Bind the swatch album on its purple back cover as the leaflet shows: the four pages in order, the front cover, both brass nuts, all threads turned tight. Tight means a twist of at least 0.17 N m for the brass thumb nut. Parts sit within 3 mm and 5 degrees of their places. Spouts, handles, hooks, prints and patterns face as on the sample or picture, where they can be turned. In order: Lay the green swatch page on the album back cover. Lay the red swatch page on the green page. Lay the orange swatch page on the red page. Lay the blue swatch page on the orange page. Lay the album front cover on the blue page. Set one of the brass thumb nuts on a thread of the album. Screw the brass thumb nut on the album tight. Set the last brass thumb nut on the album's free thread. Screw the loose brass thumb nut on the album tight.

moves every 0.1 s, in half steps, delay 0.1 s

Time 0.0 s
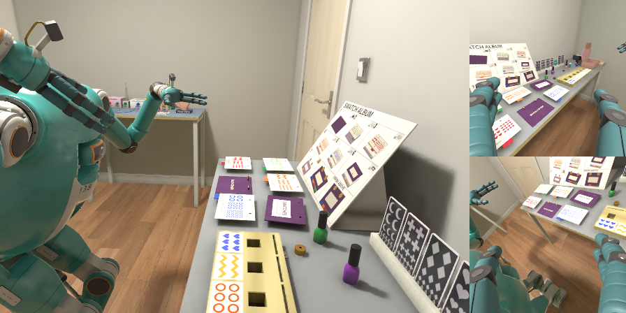C518 R430520383549558565560531426126t500425646i512574647m488574647e395544299 L455532508563508423422502437126t500575645i512426647m488426647e377589561

hold
R500494500e513498502 L500492500
R497478500e531488507 L497476500e500478500
R497460500500500497500e536472510 L497458500500500497500e499462499
R497450500e534460510 L500450500e500452500
R499450499e531456510 L500448500e501450501
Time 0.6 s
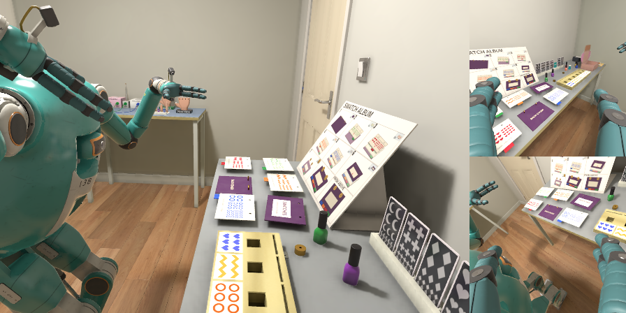C518 R430513383550557565561530427126t500425646i512574647m488574647e400541300 L455525508563507423422503437126t500575645i512426647m488426647e377584561

R500456500e526460511 L500456500e496452498
R504472502e521476514 L501474501e485462489
R506490500500500503500e521494514 L503494500500500503500e482480489
R504504499e514506509 L503506500
R503504500e506502503
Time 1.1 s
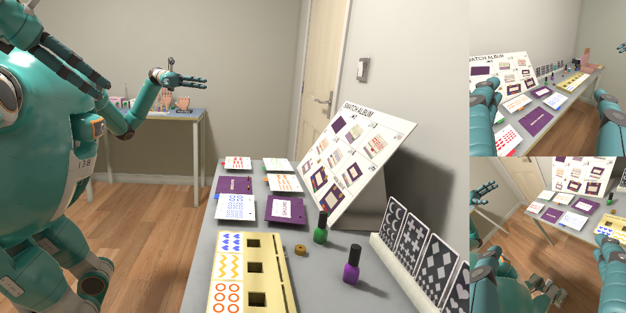C518 R430505383549558565561531427126t500425646i512574647m488574647e407533304 L455517508563508423422502437126t500575645i512426647m488426647e375573560

Re503498500
hold
hold
B501502498
B503506495
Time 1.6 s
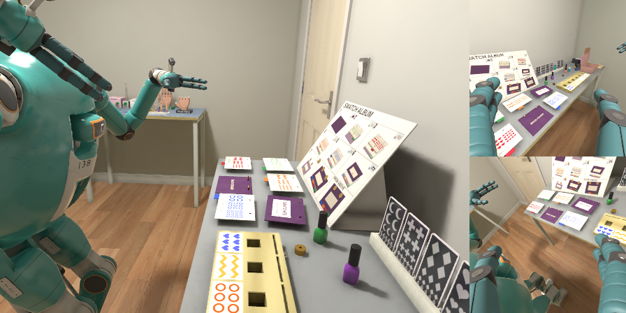C518 R430506383549558565560531427126t500425646i512574647m488574647e408534304 L455517508563508423422502437126t500575645i512426647m488426647e375574560

B506511491
B508516487
B511520484
B513523481
B515527477
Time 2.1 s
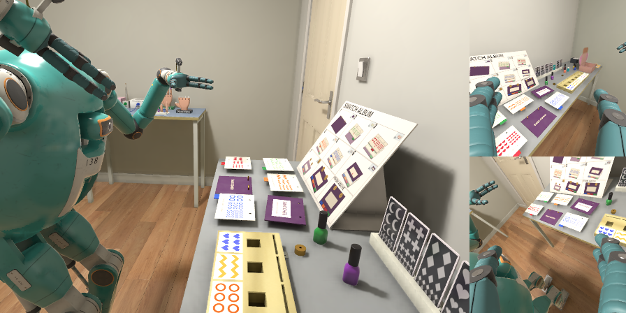C518 R431506388552558563557531424126t500425646i512574647m488574647e406534309 L462517511559508420419502441126t500575645i512426647m488426647e382574566

B516530475
B518532473
B519534471
B520536470
B520536470
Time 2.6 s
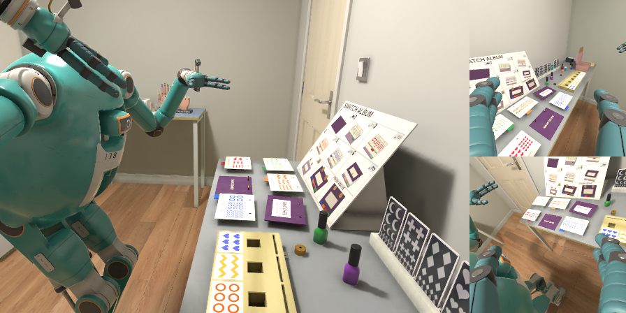C518 R434506398558558558550531419126t500425646i512574647m488574647e401534323 L475517518552508415414502448126t500575645i512426647m488426647e403574580

B520536470
B520536470
R500500500 B519535470
B519533472
L499500499 B518532473
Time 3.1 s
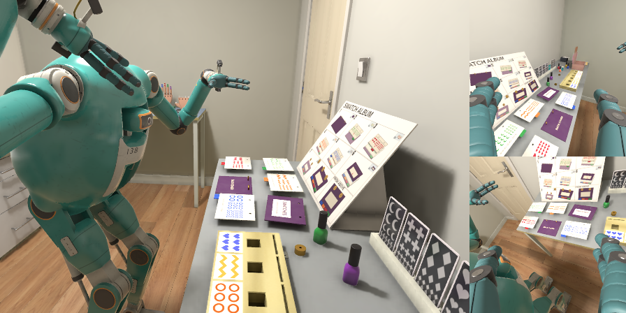C518 R439506411564558550539531413126t500425646i512574647m488574647e397534339 L495517525540508409409502460126t500575645i512426647m488426647e429574595

B516529476
B514525479
B512522482
B509518485
B507514488
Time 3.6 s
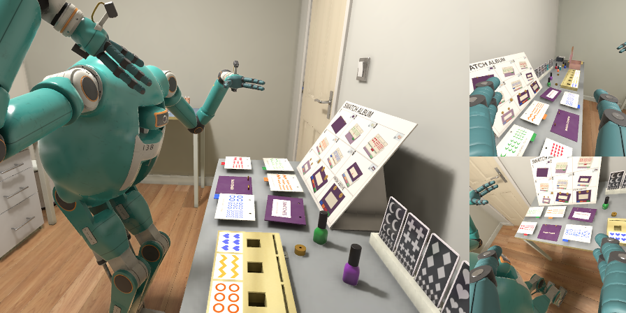C518 R444506420568558544532531410126t500425646i512574647m488574647e396533352 L509517528533508406406502467126t500575645i512426647m488426647e450574604

B505509492
B502504496
hold
hold
hold
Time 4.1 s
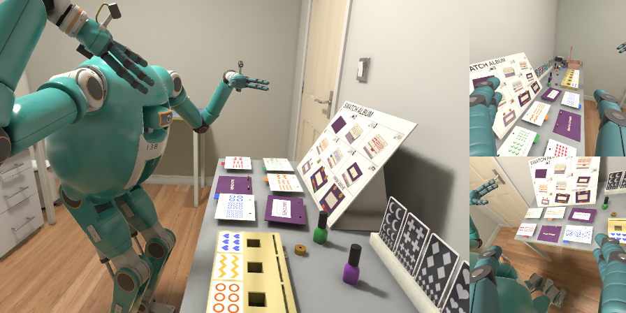C518 R444506421569558543530531410126t500425646i512574647m488574647e395533355 L512517528531508405405502469126t500575645i512426647m488426647e456574606

hold
hold
hold
R500502497t500501500i500499500m500499500 L500502500t500499500i500501500m500501500
R506508492499498499500t500509500i500491500m500491500 L507510499503502500500t500495500i500505500m500505500
R512516481497494497500t500512500i500488500m500488500 L516522496506504500500i500505500m500505500
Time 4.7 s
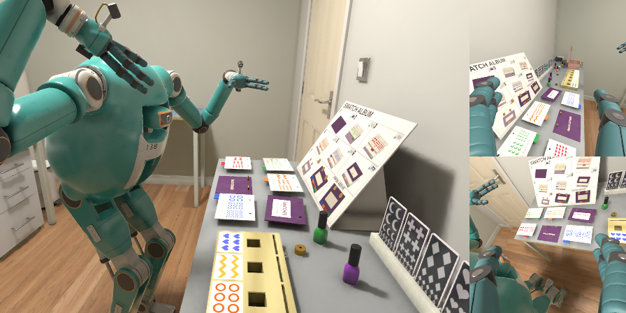C518 R444506421569558543530531410126t500425646i512574647m488574647e395534355 L512517528531508405405502469126t500575645i512426647m488426647e456574606

R523530466497488497500t500511500i500489500m500489500e504560516 L529544493513508499500t500495500i500505500m500505500
R532544449495482494500t500508499i500490499m500490499e482576522 L541566489520512501500t500496500i500504500m500504500
R538554438493480493500t500506500i500489500m500489500e456576527 L550580486525514501500t500493502i500506501m500506501
R541558432492480491500t500506500i500491500m500491500e445560526 L554588485527516500500t500499500i500501500m500501500
R544560430492478491500t500506500i500495500m500495500e448544523 L557592485527516500500t500494501i500505501m500505501
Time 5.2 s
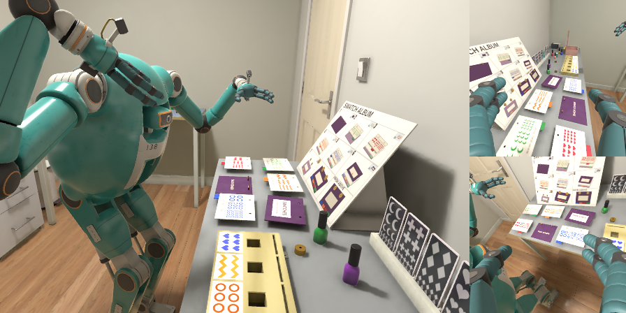C518 R451515410566557549542526413098t500441646i512556647m488556647e392550360 L521532526522521405403505478115t500567646i512435647m488435647e460573605

R544562430492478491500t500507500i500497500m500497500e467532520 L560594485528516501500t500486502i500512502m500512502
R544560430491478490500t500504501i500493500m500493500e487526515 L562594484528516501500t500502499i500498499m500498499
R544560430491476490500t500499500i500499500m500499500e490510507 L559594484528516501500
R544560430492478491500t500501500i500498500m500498500e499502501 L556594484527514500500
R544560430491478490500t500502499i500502500m500502500e504492496 L552592482524512500500
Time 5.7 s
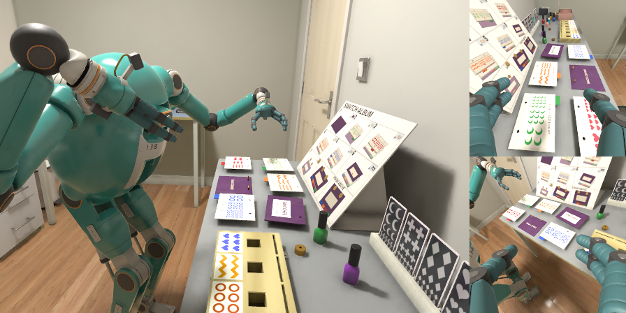C518 R462530393560556557560516422083t500448646i512548647m488548647e384559365 L535556522509543410401508494104t500561647i512439648m488439648e472568600

R544560430491478490500e510484491 L536590480517508501500
R544558430489478491500 L521580481510506499500
R539552436490480493500 L506558486504502499500
R536546445493484493500 L502534490
R526534460495488494500 L502516496
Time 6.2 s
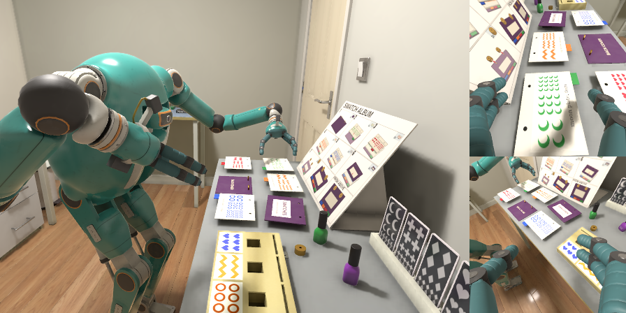C518 R474548372550557565577504437082t500449645i512549647m488549647e390556363 L545581517500557418401509506115t500567646i512434646m488434646e478569592

R515522475496492496500
R508510488 L499500501
hold
hold
hold
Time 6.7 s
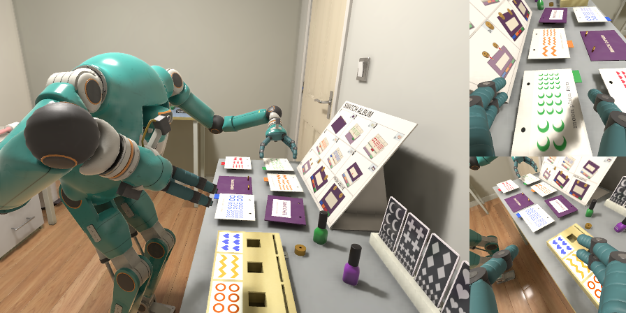C518 R478554365548557567581500442083t500449645i512549647m488549647e395555362 L545583516501557418401509505115t500567646i512434646m488434646e477570592

L499506499t500498500i500501500m500501500
L499514496501500501500
L497526494t500498500i500503500m500503500
L499532496i500501500m500501500
L499530499
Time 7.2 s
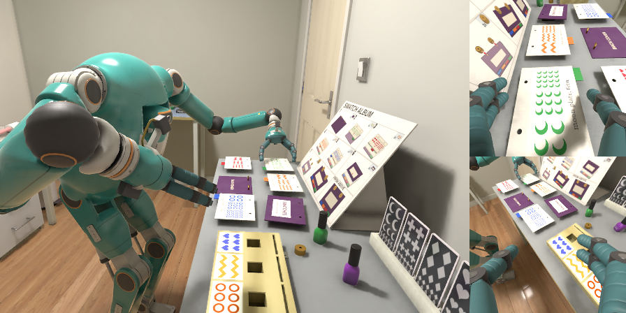C518 R478554365548557567581500442083t500449645i512549647m488549647e395555362 L545587516500557418400508505111t500565646i512436646m488436646e477571591

L500520500i500501500m500501500
Li500501500m500501500
hold
Lt500497500i500504500m500504500
Lt500496500i500505500m500505500
Lt500496500i500505500m500505500
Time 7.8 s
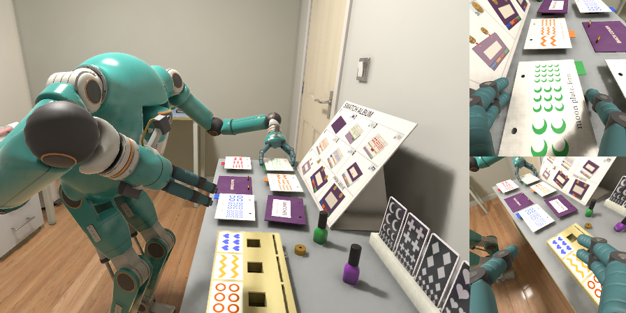C518 R478554365548557567581500442083t500449645i512549647m488549647e395555362 L545590516501557418400508505106t500563646i512439646m488439646e476573591

Lt500497500
Lt500501500
hold
Lt500499500i500501500m500502500
Li500502500m500502500
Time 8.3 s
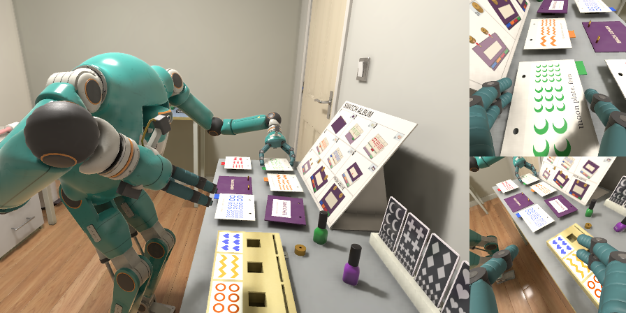C518 R478554365548557567581500442083t500449645i512549647m488549647e395555362 L545590516501557418400508505101t500561646i512444646m488442646e476573591

Lm500502500
Lm500503500
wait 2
L499490499
L497478497m500501500
L492466491e503496500
L482462481
L459472459
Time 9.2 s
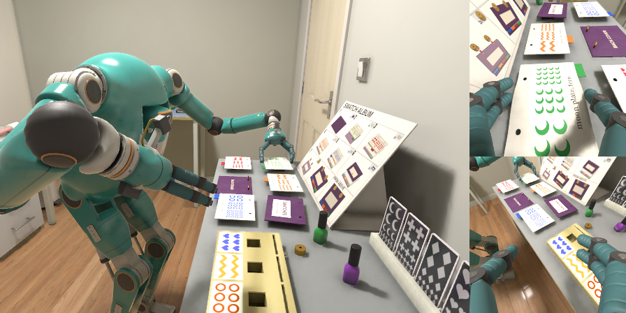C518 R478553365548557567581500442083t500449645i512549647m488549647e395555362 L544586515501558418400508505100t500561645i512444646m488443646e476572591

L437488441500502500500
L428498431m500502501
L425500428500502500500e481528485
L425500428e482528481
L426500429500502500500e485526478
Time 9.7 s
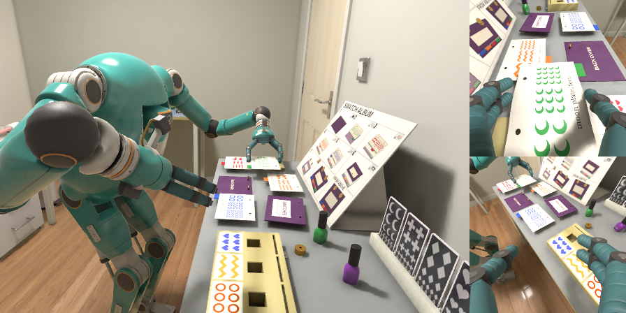C518 R478554365548557567581500442083t500449645i512549647m488549647e395555362 L528582499500558419401509506100t500561645i512444646m488443646e472576590

L426500429m500501500e488524473
L426500429499502501500e490524468
L426500429499504501500e492524464
L428500431e493524460
L439502440e493522463
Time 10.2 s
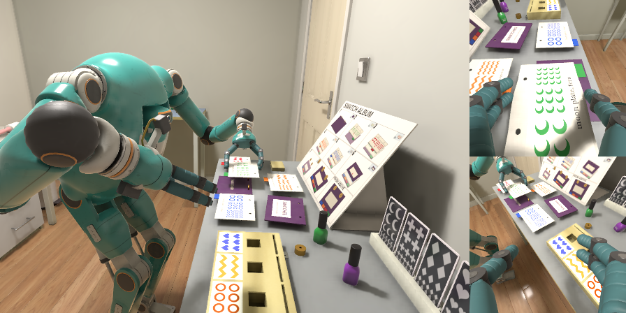C518 R478553365548557567581500442083t500449645i512549647m488549647e395555362 L507583480498558418401508508100t500561645i512444646m488443647e469583582

L452506454e491518470
L473514473
L489518491500502500500
L497514500
hold
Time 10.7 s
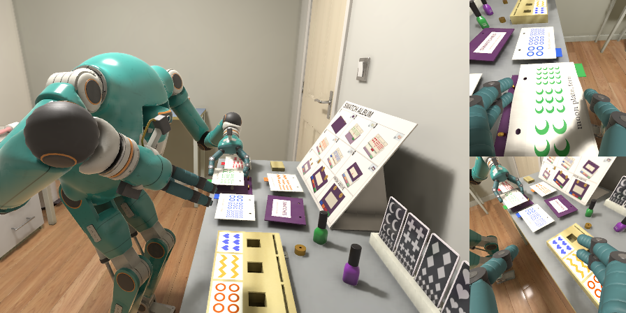C518 R478554365548557567581500442083t500449645i512549647m488549647e395555362 L496585469497558418401508509100t500561645i512444646m488443646e467587575

hold
hold
L506500500
L511500500
L518502502
L523504501
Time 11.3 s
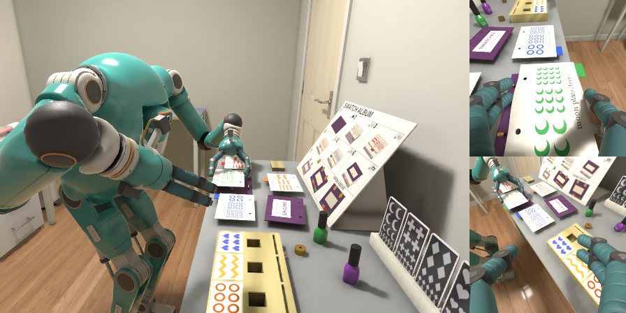C518 R478554365548557567581500442083t500449645i512549647m488549647e395555362 L497586469497558418401508509100t500561645i512444646m488443646e467587576

L525504501
L525504501
L518502502
L511502500
hold
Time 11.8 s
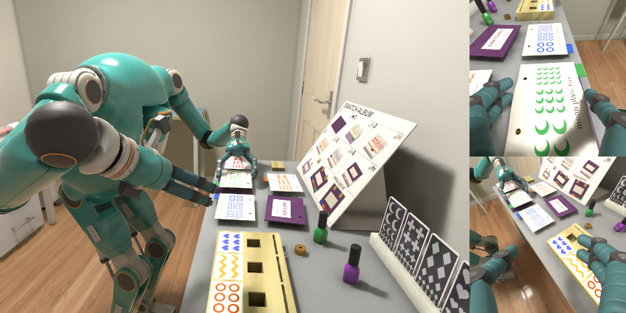C518 R478554365548557567581500442083t500449645i512549647m488549647e395555362 L503587470497558418401508509100t500561645i512444646m488443646e469586575

L501502499
L500504500
L500508500
L500510500
L500508500
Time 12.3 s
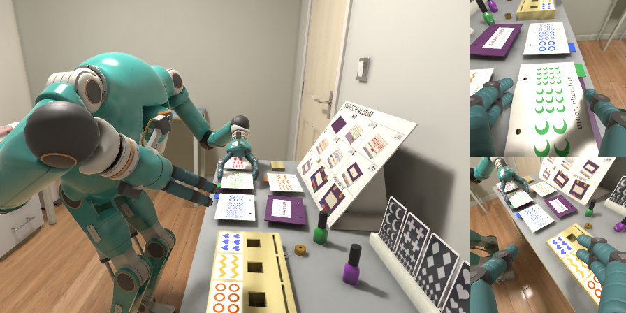C518 R478554365548557567581500442083t500449645i512549647m488549647e395555362 L504588470497558418401508509100t500561645i512444646m488443646e469586575

hold
L500502500
hold
hold
L499500499
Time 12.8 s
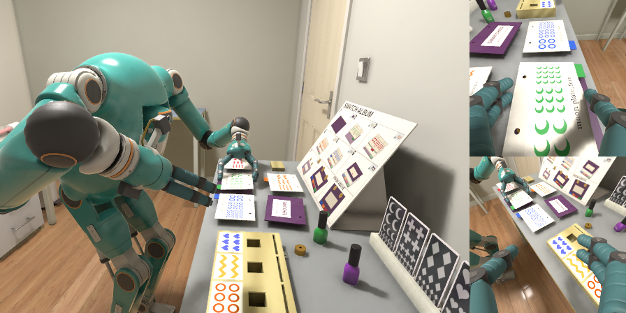C518 R478554365548557567581500442083t500449645i512549647m488549647e395555362 L504589470497558418401508509100t500561645i512444646m488443646e469586575

hold
L499500499500502500500
hold
hold
hold
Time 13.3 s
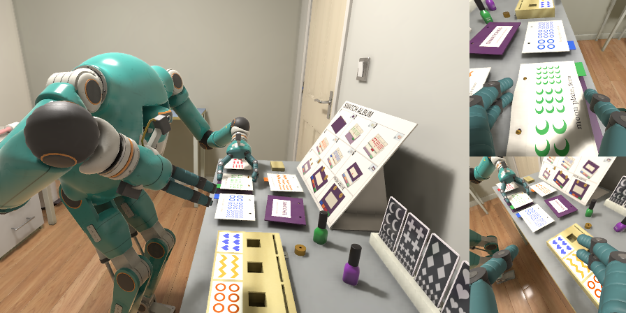C518 R478554365548557567581500442083t500449645i512549647m488549647e395555362 L504589469496558418401508510100t500561645i512444646m488443646e469586575

L499500499
hold
hold
hold
L500504500
L500508500
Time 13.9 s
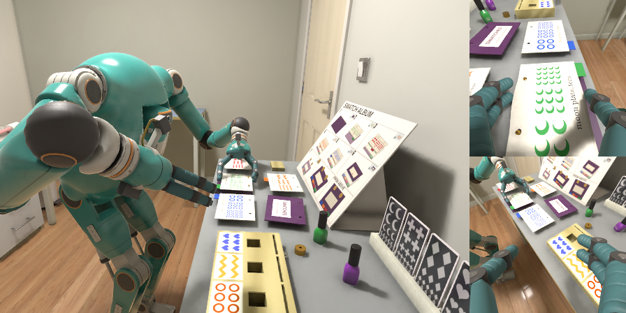C518 R478554365548557567581500442083t500449645i512549647m488549647e395555362 L503589469497558419401508510100t500561645i512444646m488443646e469586575

L499510499
L499510499
L500508500t500499500m500501500
Lt500501500i500499500m500499500
Lt500503500i500497500m500498500
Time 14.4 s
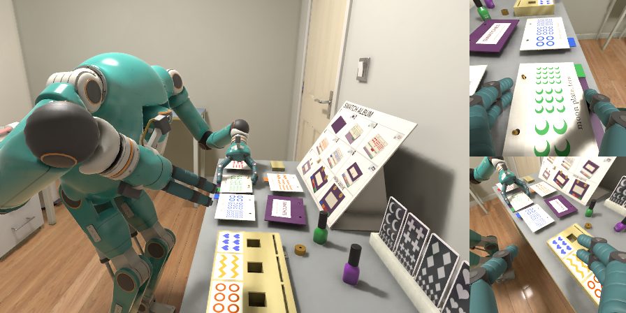C518 R478554365548557567581500442083t500449645i512549647m488549647e395555362 L503591469497558419401508510100t500561645i512444646m488443646e468586575

Lt500504500i500496500m500496500
Lt500505500i500495500m500495500
Lt500503500i500494500m500495500
Lt500501500
Lt500499500
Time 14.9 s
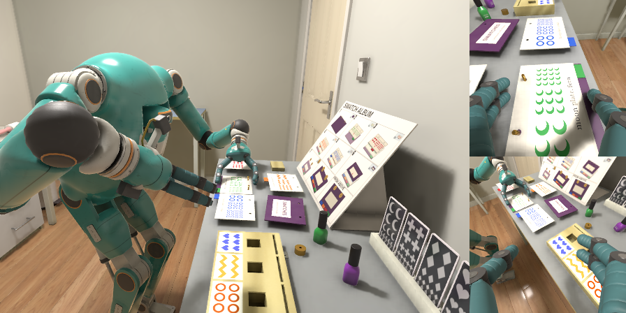C518 R478554365548557567581500442083t500449645i512549647m488549647e395555362 L503592469496558419401508510109t500566645i512440647m488438646e468586575

hold
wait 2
Le504494507
Le524474526
L499500499e539456540
Le544448541
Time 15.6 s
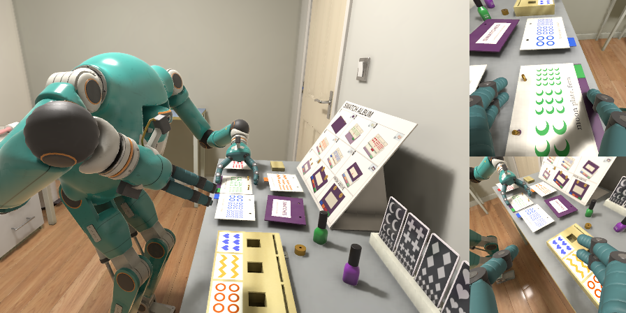C518 R478554365548557567581500442083t500449645i512549647m488549647e395555362 L503592469497558419401508510112t500565645i512436647m488436647e470584578

Le544446539
Le542444534
Le541442527
Le532450520
hold
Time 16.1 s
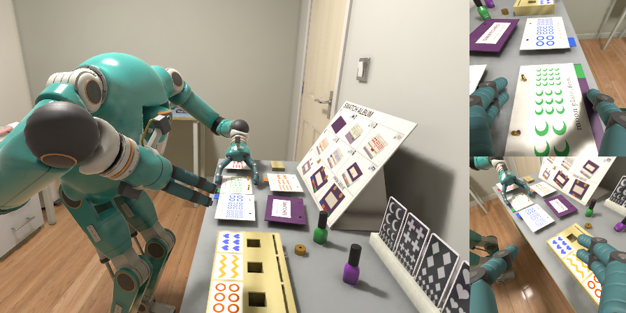C518 R478554365548557567581500442083t500449645i512549647m488549647e395555362 L503591469497558419401509510112t500565645i512436647m488436647e482569587

hold
hold
hold
L500488500t500503500i500496500m500496500
L500476503t500508501i500490500m500490500
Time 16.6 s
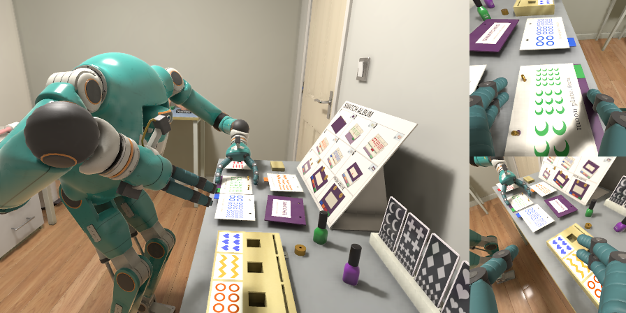C518 R478554365548557567581500442083t500449645i512549647m488549647e395555362 L503591469497558419401508510112t500565645i512436647m488436647e484566588

L500460511t500508500
L499454523500498500500t500506500
L498466554500494500500
L497484585499492501500
L496494602499492501500
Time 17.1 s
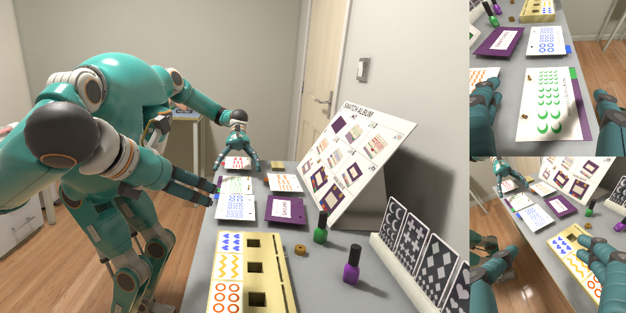C518 R478554365548557567581500442083t500449645i512549647m488549647e395555362 L503582478499558418401508507126t500575646i512426646m488426646e484560594

L496500605500492500500
L496504607500492500500
L497504603499492501500
L498502595499492501500
L497502579500494500500
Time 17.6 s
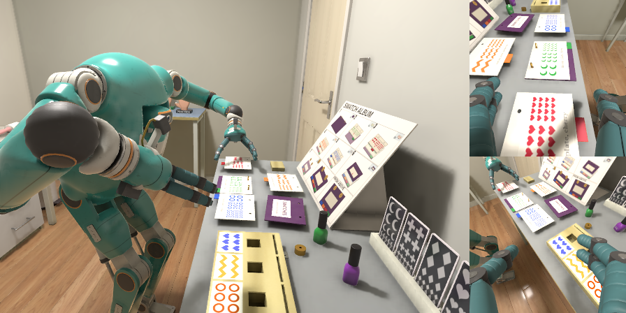C518 R478554365548557567581500442083t500449645i512549647m488549647e395555362 L503582507506557418400508499126t500575646i512426646m488426646e466544619

L498502557
L500502533501498501500
R500500500 L501500516e491484508
Le500488503
hold
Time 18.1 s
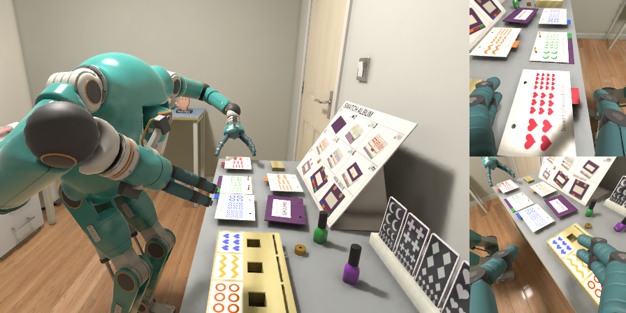C518 R478554365548557567581500442083t500449645i512549647m488549647e395555362 L502582518508558419400508496126t500575646i512426646m488426646e457534626

hold
L501508499t500497500i500503500m500503500
L503518497t500499500i500501500m500501500
L502528496499498499500t500498500i500502500m500502500
L502536496
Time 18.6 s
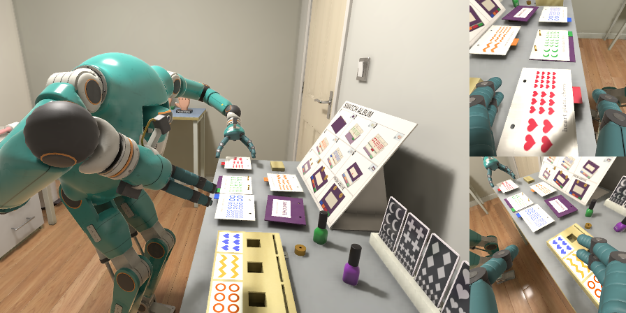C518 R478554365548557567581500442083t500449645i512549647m488549647e395555362 L503585517508558419400508496126t500573646i512428647m488428647e457535626

L501532499
L501520499i500501500m500501500
L500510500
hold
hold
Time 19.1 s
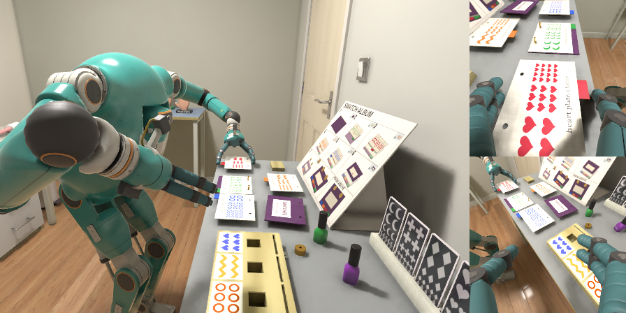C518 R478554365548557567581500442083t500449645i512549647m488549647e395555362 L503591517509557418400508495125t500572646i512430647m488430647e456541625

Lt500496500i500504500m500504500
Lm500505500
Lt500496500i500504500
Lt500501500i500499500m500499500
Lt500501500i500499500m500499500
Lt500499500i500501500m500501500
Li500501500
Lt500497500i500501500
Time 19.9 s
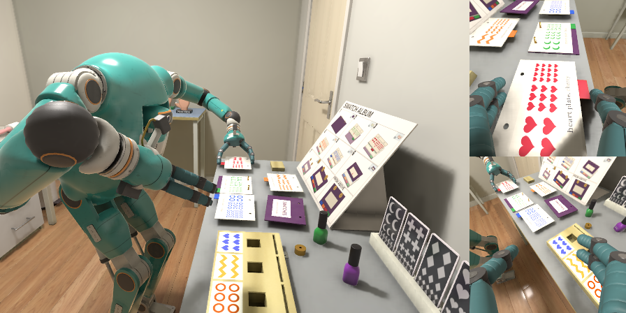C518 R478554365548557567581500442083t500449645i512549647m488549647e395555362 L503591517509557418400508495117t500569646i512434647m488434647e456540625

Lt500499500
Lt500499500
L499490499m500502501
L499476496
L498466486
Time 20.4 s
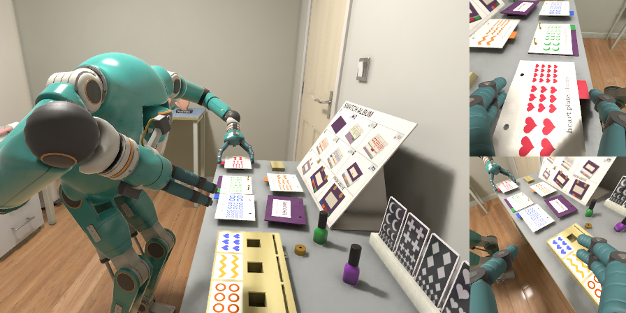C518 R478554365548557567581500442083t500449645i512549647m488549647e395555362 L503590517509557418400508495116t500568646i512434647m488433646e456540625

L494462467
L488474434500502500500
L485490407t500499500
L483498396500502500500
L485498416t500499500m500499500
